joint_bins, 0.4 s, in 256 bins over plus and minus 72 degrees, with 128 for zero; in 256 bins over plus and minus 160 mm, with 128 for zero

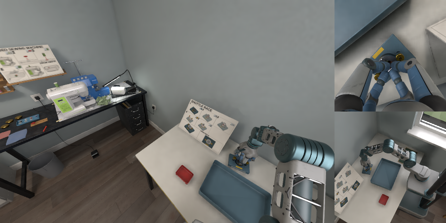R joints 7 -24 47 86 0 47 3, 656 109 817, 0 0 -100, 97 24 0, 5, tips 0 -14 157, 15 0 158, 0 11 157, -17 0 157. Torso joints 581. Base. Camera 4 221 1565, 58 53 -62, 67 -74 0

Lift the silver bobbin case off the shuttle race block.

128 128 128 128 128 128 128 1 128 133 125 120 128 124 128 121 124 136 128 124 128 128 128 128
